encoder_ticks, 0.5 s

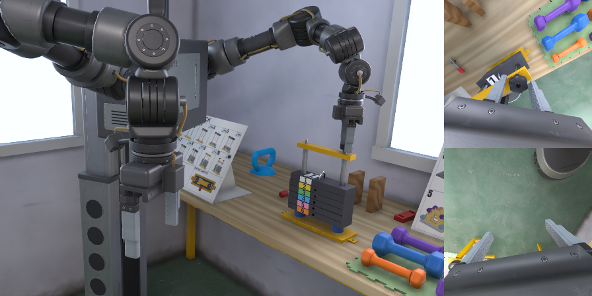R joints -13 109 8 117 -76 14 122, 353 -550 1015, 0 0 -100, 0 100 0, 110. L joints 114 9 -118 80 -70 27 -3, 589 118 1036, 0 0 -100, 29 -96 0, 47. Torso joints 744. Base. Camera 657 -1067 1308, -34 91 -25, 93 36 3
1896,3289,2137,3376,1184,2204,3435,110,3341,2147,707,2957,1247,2356,2013,47,744,0,0,2048

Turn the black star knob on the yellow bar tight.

1896,3289,2137,3375,1184,2204,3435,110,3340,2146,710,2953,1243,2355,2714,47,744,0,0,2048
